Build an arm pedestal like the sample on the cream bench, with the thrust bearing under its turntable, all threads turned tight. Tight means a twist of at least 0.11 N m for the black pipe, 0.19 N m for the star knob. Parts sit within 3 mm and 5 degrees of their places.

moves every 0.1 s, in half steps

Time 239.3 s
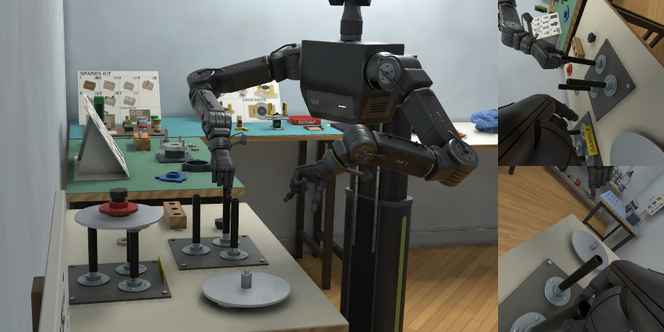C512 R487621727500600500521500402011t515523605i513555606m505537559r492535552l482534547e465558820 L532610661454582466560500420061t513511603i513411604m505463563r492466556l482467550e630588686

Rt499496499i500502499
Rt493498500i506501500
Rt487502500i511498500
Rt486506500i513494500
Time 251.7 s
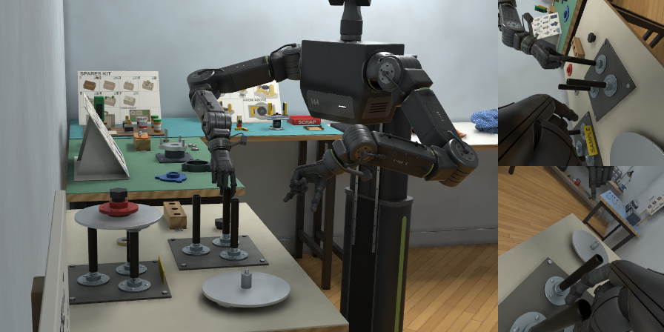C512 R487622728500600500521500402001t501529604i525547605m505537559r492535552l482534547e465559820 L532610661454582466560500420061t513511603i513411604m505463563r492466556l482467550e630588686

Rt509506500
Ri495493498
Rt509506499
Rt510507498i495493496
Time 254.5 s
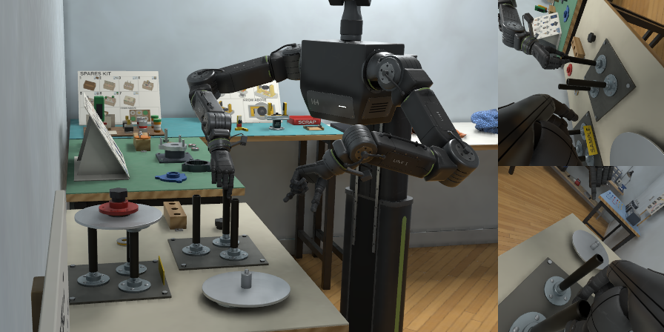C512 R487622727500600500521500402008t511524604i514553606m505537559r492535552l482534547e465559820 L532610660454582466560500420061t513511603i513411604m505463563r492466556l482467550e630588686

R502498504
Rt503499499i499501499
Rt502496499i499504499
Rt501496499
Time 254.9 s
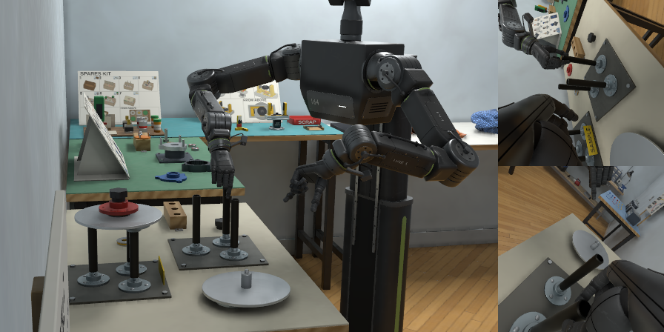C512 R487622727500600500521500402012t515522604i512556606m505537559r492535552l482534547e465559820 L532610660454582466560500420061t513511603i513411604m505463563r492466556l482467550e630588686

Rt495497500i505502500
Rt488501500i510498500
Rt485505500i513494500
Rt490508500i509493500
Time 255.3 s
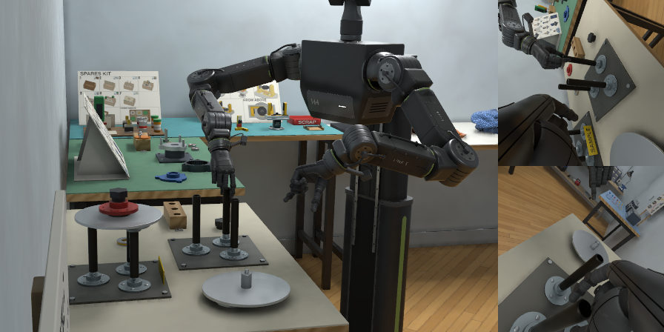C512 R487622728500600500521500402009t502523604i525553606m505537559r492535552l482534547e465559820 L532610661454582466560500420061t513511603i513411604m505463563r492466556l482467550e630588686

Rt498508500i503492499
Rt505510500i496491498
Rt508510499i493490497
Rt509506500i495493498
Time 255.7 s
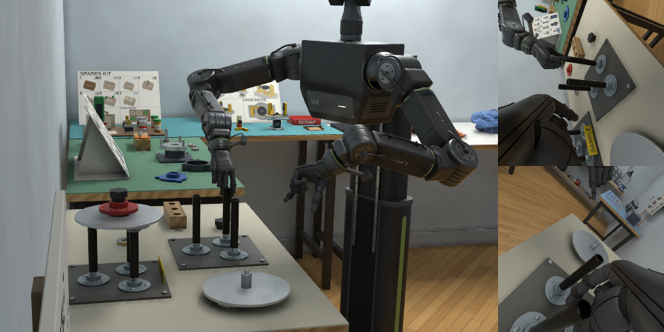C512 R487622728500600500521500402001t502529604i524547605m505537559r492535552l482534547e465559820 L532610661454582466560500420061t513511603i513411604m505463563r492466556l482467550e630588686

Rt509506499i496493498
Rt510506499i496493498
Rt510506498i495493497
Rt510507497i494493496
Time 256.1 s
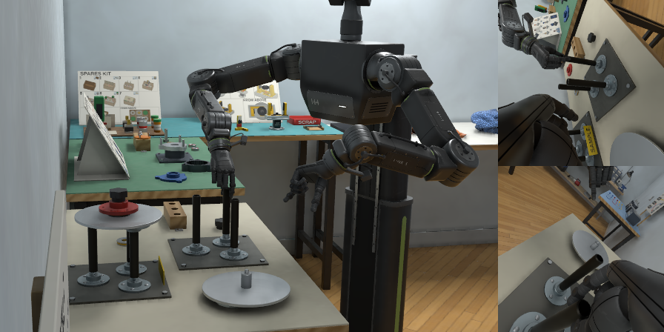C512 R487622727500600500521500402004t505526604i522549606m505537559r492535552l482534547e465559820 L532610661454582466560500420061t513511603i513411604m505463563r492466556l482467550e630588686

Rt511508497i494492496
Ri494491497
Rt509510497
Rt507511497
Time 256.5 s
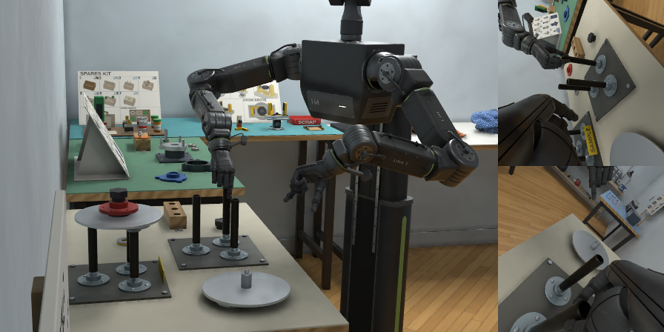C512 R487622727500600500521500402008t513524604i514553606m505537559r492535552l482534547e465559820 L532610660454582466560500420061t513511603i513411604m505463563r492466556l482467550e630588686

Rt503500500i498500500
Rt502497500i499503500
Rt501496499i499504499
Rt497497499i502502499
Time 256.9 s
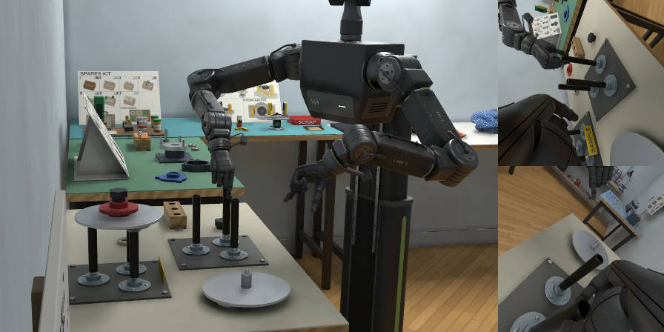C512 R487622728500600500521500402013t515521604i513556606m505537559r492535552l482534547e465559820 L532610661454582466560500420061t513511603i513411604m505463563r492466556l482467550e630588686

Rt490499500i508500500
R501500502t486504500i513496500
Rt487507500i511494500
Rt494508500i505493499
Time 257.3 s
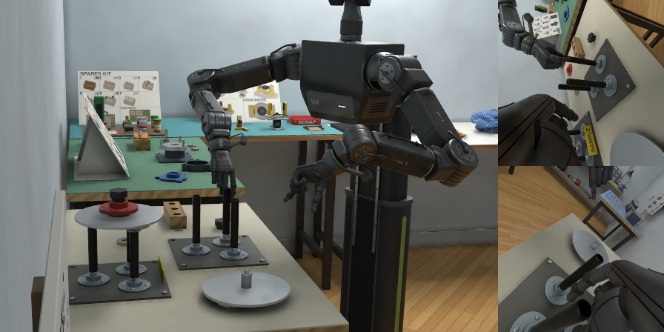C512 R487622727500600500521500402007t500525604i526552606m505537559r492535552l482534547e465559820 L532610661454582466560500420061t513511603i513411604m505463563r492466556l482467550e630588686

Rt502509500i498491499
Rt508510499i494489498
Rt510507500
Rt509506499
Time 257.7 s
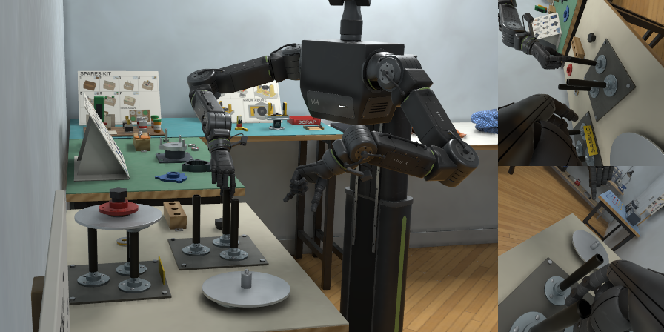C512 R487622727500600500521500402001t502529605i524547606m505537559r492535552l482534547e465559820 L532610661454582466560500420061t513511603i513411604m505463563r492466556l482467550e630588686

Rt509506499i495493497
Rt510506498
Rt510507498i494493496
Rt511508497i494492496
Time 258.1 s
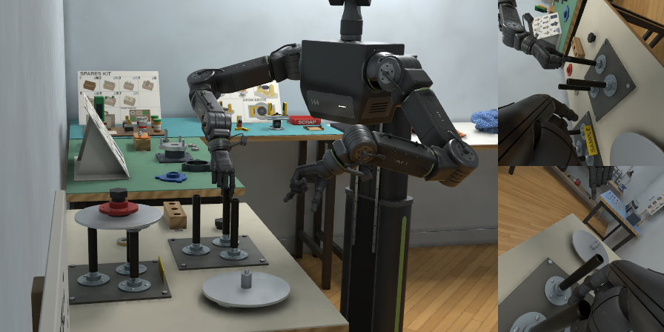C512 R487622727500600500521500402005t506526604i520550606m505537559r492535552l482534547e465559820 L532610660454582466560500420061t513511603i513411604m505463563r492466556l482467550e630588686

Rt511509497i494492496
Rt510510497i495490497
hold
Rt504500500i498499500
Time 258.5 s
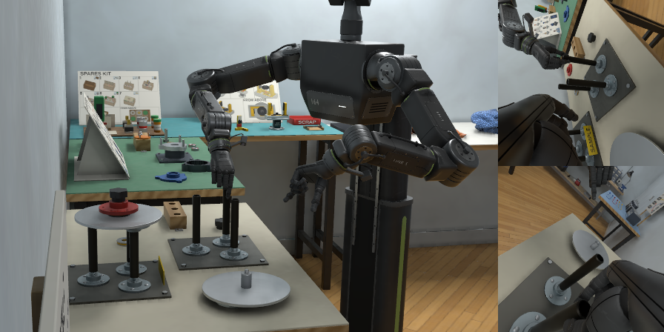C512 R487622727500600500521500402008t513524605i513553606m505537559r492535552l482534547e465559820 L532610660454582466560500420061t513511603i513411604m505463563r492466556l482467550e630588686

Rt502498499i499501499
Rt502496499i500504499
Rt500497499i501503499
Rt493498500i506501500
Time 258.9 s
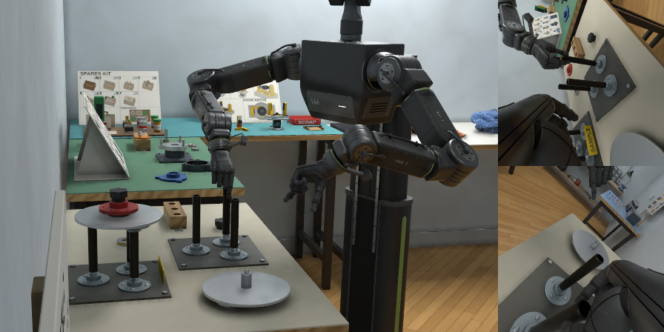C512 R487622727500600500521500402014t515520604i513557605m505537559r492535552l482534547e465559820 L532610661454582466560500420061t513511603i513411604m505463563r492466556l482467550e630588686

Rt487502500i511497500
Rt486506500i513494500
Rt491508500i508493500
Rt500509500i501492499
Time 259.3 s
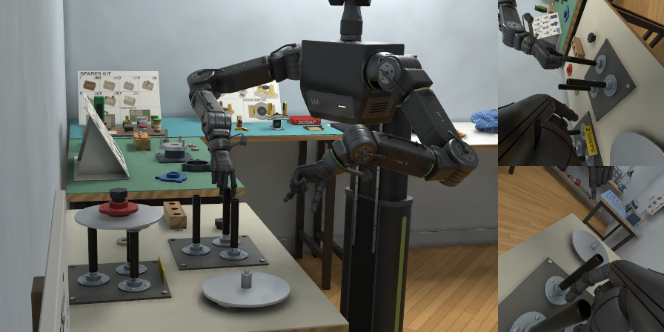C512 R487622727500600500521500402005t500526604i527550606m505537559r492535552l482534547e465559820 L532610661454582466560500420061t513511603i513411604m505463563r492466556l482467550e630588686

Rt506510499i495490498
Rt508510499i493490497
Rt509506500i495493498
Rt509506499i495493497
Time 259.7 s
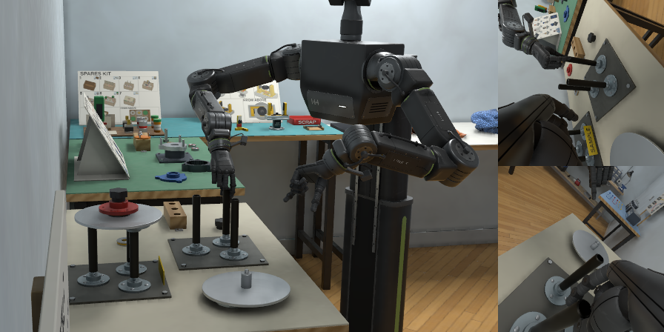C512 R487622728500600500521500402001t502529604i524548606m505537559r492535552l482534547e465559820 L532610661454582466560500420061t513511603i513411604m505463563r492466556l482467550e630588686

Rt510506499i495493497
Rt510506498i494493497
Rt510507498
Rt511509497i495492496
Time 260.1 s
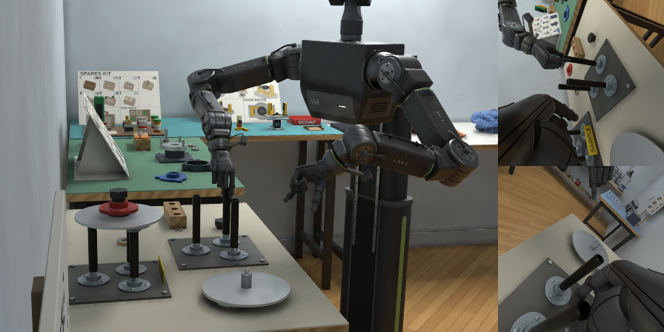C512 R487622727500600500521500402006t507525605i519551606m505537559r492535552l482534547e465559820 L532610660454582466560500420061t513511603i513411604m505463563r492466556l482467550e630588686

Ri495491497
Rt509511497
hold
Rt503499499i498500499
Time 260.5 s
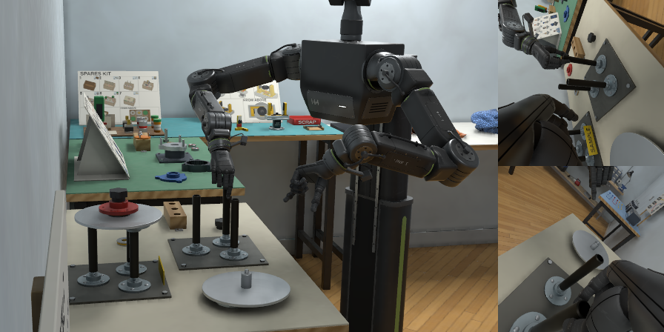C512 R487622727500600500521500402008t514524605i513553606m505537559r492535552l482534547e465559820 L532610661454582466560500420061t513511603i513411604m505463563r492466556l482467550e630588686

Rt502496499i499503499
Rt501496499i499504499
Rt495497500i503502500
Rt489500500i509499500
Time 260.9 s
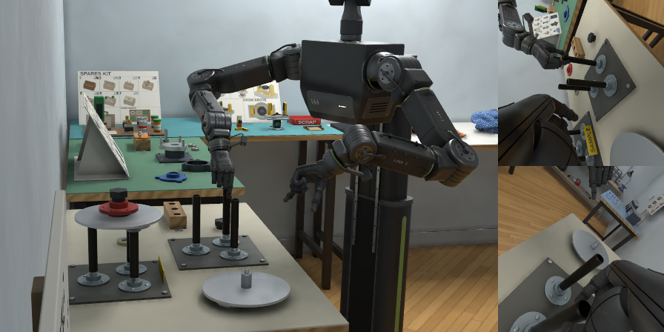C512 R487622727500600500521500402014t512520604i515557606m505537559r492535552l482534547e465559820 L532610661454582466560500420061t513511603i513411604m505463563r492466556l482467550e630588686

Rt486505500i513495500
Rt488507500i511494500
Rt496508500i504493500
Rt504509500i497491499
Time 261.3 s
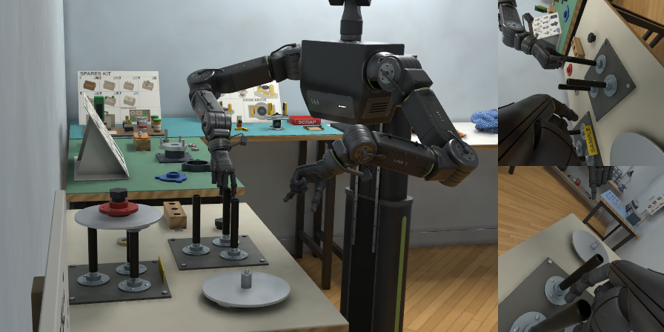C512 R487622727500600500521500402003t500528604i526549606m505537559r492535552l482534547e465559820 L532610661454582466560500420061t513511603i513411604m505463563r492466556l482467550e630588686

Rt508510499i493489497
Rt509507499
Rt509506499i495493497
Rt509506499
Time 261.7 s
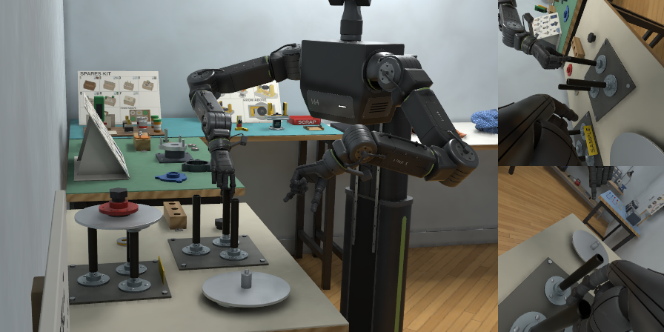C512 R487622728500600500521500402002t503528604i523548606m505537559r492535552l482534547e465559820 L532610661454582466560500420061t513511603i513411604m505463563r492466556l482467550e630588686

Rt510506498i495493497
Rt510507498i494493497
Rt511508497
Rt510509497i495491496
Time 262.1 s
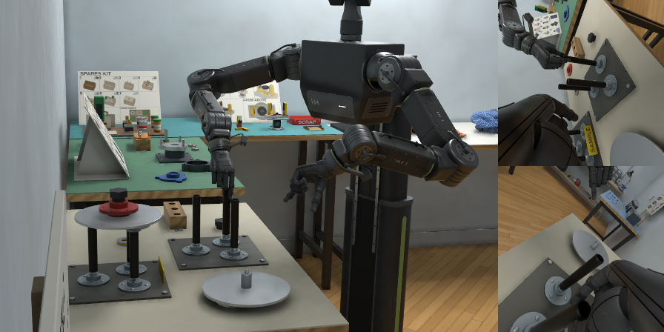C512 R487622727500600500521500402007t508525604i518552606m505537559r492535552l482534547e465559820 L532610660454582466560500420061t513511603i513411604m505463563r492466556l482467550e630588686

Rt509510497
Rt508511497i498489497
Rt504500500i498500500
Rt503497500i498502500
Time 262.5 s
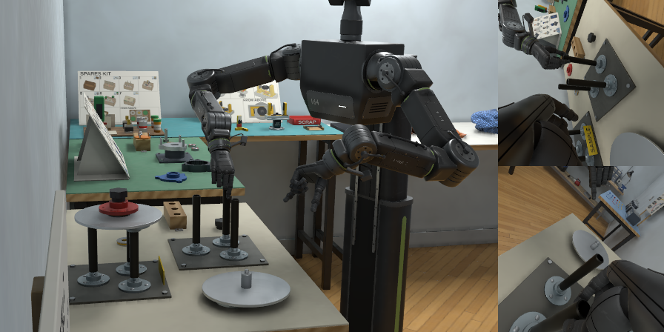C512 R487622727500600500521500402010t514523605i513554606m505537559r492535552l482534547e465559820 L532610661454582466560500420061t513511603i513411604m505463563r492466556l482467550e630588686

Rt502496499i498503499
Rt498497499i501502499
R501500502t492499500i507501500
Rt487503500i512497500
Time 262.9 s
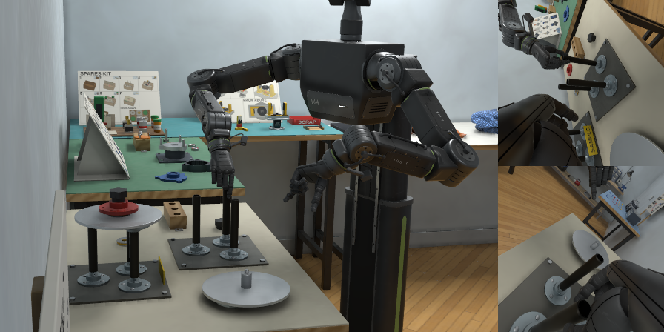C512 R487622727500600500521500402014t510520604i517556606m505537559r492535552l482534547e465559820 L532610661454582466560500420061t513511603i513411604m505463563r492466556l482467550e630588686

Rt487506500i513494500
Rt493508500i507493500
Rt501509500i500492499
Rt507510499i494489497
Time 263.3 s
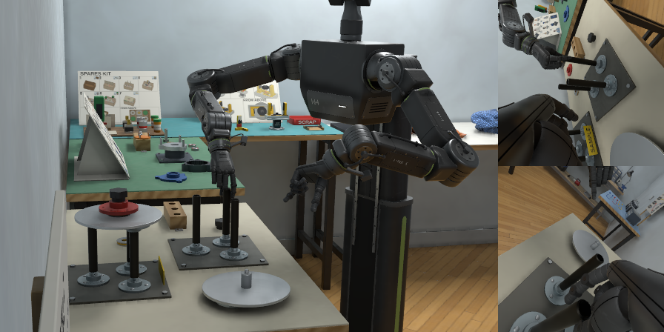C512 R487622727500600500521500402001t501529604i526547605m505537559r492535552l482534547e465559820 L532610661454582466560500420061t513511603i513411604m505463563r492466556l482467550e630588686

Rt508510499i493490497
Rt509506499i495493498
Ri495494498
Rt510506499i495493497
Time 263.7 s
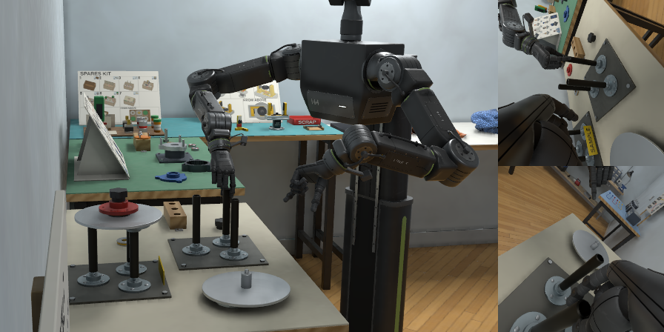C512 R487622727500600500521500402003t503527604i523548606m505537559r492535552l482534547e465559820 L532610661454582466560500420061t513511603i513411604m505463563r492466556l482467550e630588686

Rt510507498i494493497
Rt510508497
Rt511509497i495492496
Ri496491496
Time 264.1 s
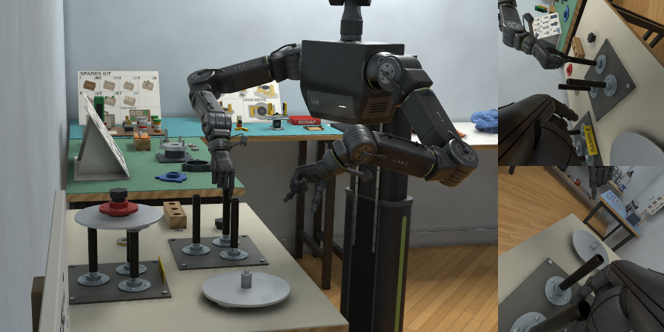C512 R487622727500600500521500402008t510524605i517552606m505537559r492535552l482534547e465559820 L532610660454582466560500420061t513511603i513411604m505463563r492466556l482467550e630588686

Rt508511497
Ri498489497
Rt503499499i498501500
Rt502496499i498504500
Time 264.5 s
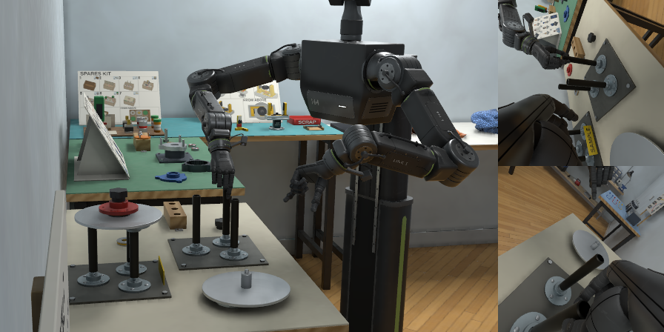C512 R487622727500600500521500402010t515523604i513554606m505537559r492535552l482534547e465559820 L532610660454582466560500420061t513511603i513411604m505463563r492466556l482467550e630588686

Rt500496499
Rt494498500i504502500
Rt488501500i511499499
Rt486505500i514495499
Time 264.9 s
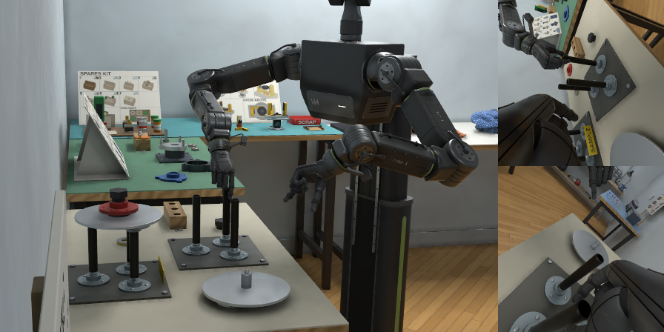C512 R487622727500600500521500402012t506521604i520555606m505537559r492535552l482534547e465559820 L532610661454582466560500420061t513511603i513411604m505463563r492466556l482467550e630588686

Rt490507500i509493500
Rt497508500i502492500
Rt505510499i496490498
Rt508510499i493489497
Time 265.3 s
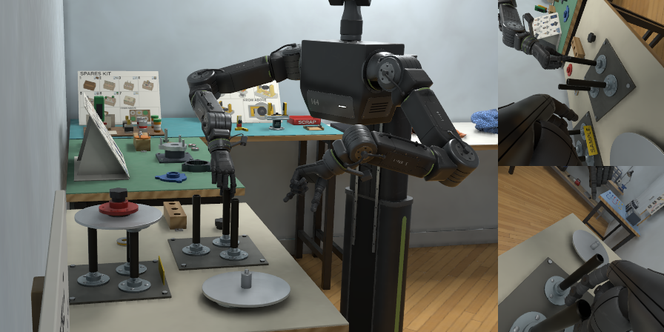C512 R487622727500600500521500402000t501529604i525547605m505537559r492535552l482534547e465559820 L532610661454582466560500420061t513511603i513411604m505463563r492466556l482467550e630588686

Rt509506500i495493498
hold
Rt509506499i495493497
Rt510507498i494493497
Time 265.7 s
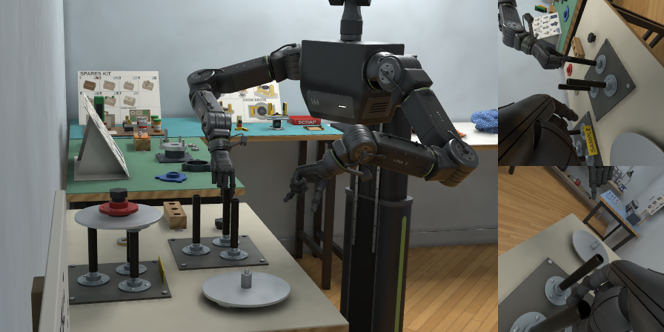C512 R487622727500600500521500402003t503527604i522549606m505537559r492535552l482534547e465559820 L532610661454582466560500420061t513511603i513411604m505463563r492466556l482467550e630588686

Rt511507497i494493496
Rt511508497i495492496
Rt510509497i495491496
Rt509510497
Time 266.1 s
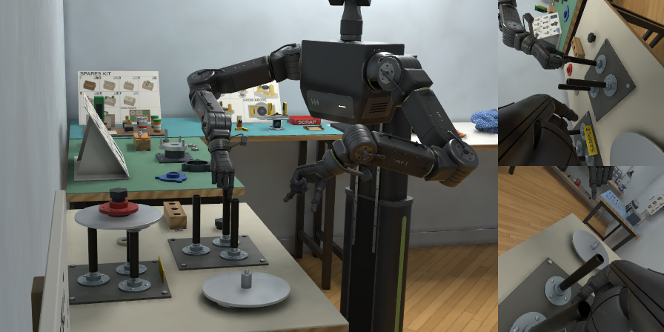C512 R487622727500600500521500402008t511524604i515552606m505537559r492535552l482534547e465559820 L532610660454582466560500420061t513511603i513411604m505463563r492466556l482467550e630588686

Rt508511497i498489497
Rt503500500i498500500
Rt502497500i499503500
Rt501496500i499504500
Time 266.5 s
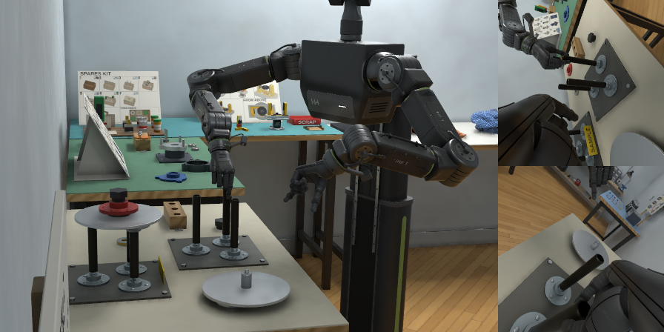C512 R487622727500600500521500402011t515522604i513555606m505537559r492535552l482534547e465559820 L532610661454582466560500420061t513511603i513411604m505463563r492466556l482467550e630588686

Rt497497499i502502499
Rt490500500i508500500
Rt486504500i513496500
R502500504t488507500i512494500
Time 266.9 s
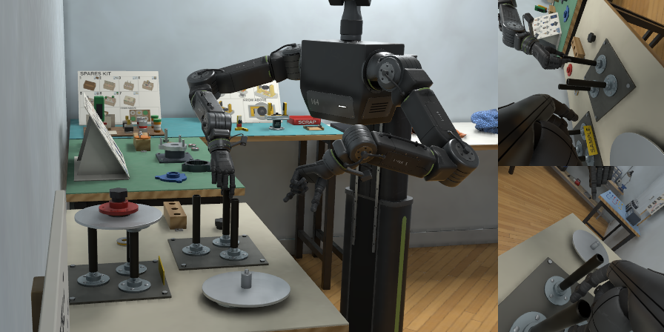C512 R487622727500600500521500402011t503522604i523554606m505537559r492535552l482534547e465559820 L532610661454582466560500420061t513511603i513411604m505463563r492466556l482467550e630588686

Rt495508499i506493499
Rt502509499i498491498
Rt508510499i494489498
Rt509507500i494492498
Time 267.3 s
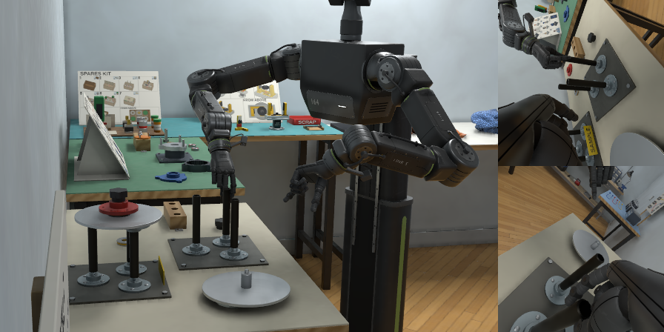C512 R487622728500600500521500402000t502529604i525547606m505537559r492535552l482534547e465559820 L532610661454582466560500420061t513511603i513411604m505463563r492466556l482467550e630588686

Rt509506500
Rt509506499i495494497
Rt510506498i495494497
Rt510507498i494493497
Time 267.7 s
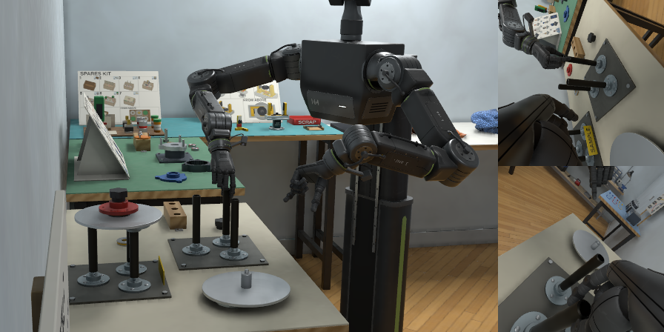C512 R487622728500600500521500402004t505527604i522549606m505537559r492535552l482534547e465559820 L532610661454582466560500420061t513511603i513411604m505463563r492466556l482467550e630588686

Rt510508497
Rt510509497i495492497
Ri495491497
Rt508511497
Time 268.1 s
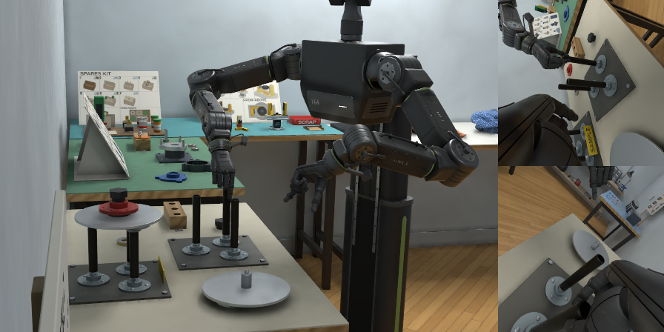C512 R487622727500600500521500402008t513524605i514553606m505537559r492535552l482534547e465559820 L532610660454582466560500420061t513511603i513411604m505463563r492466556l482467550e630588686

Rt503500500i497500500
Rt501498499i499502499
Rt500495499i499504499
Rt498496499i500503499
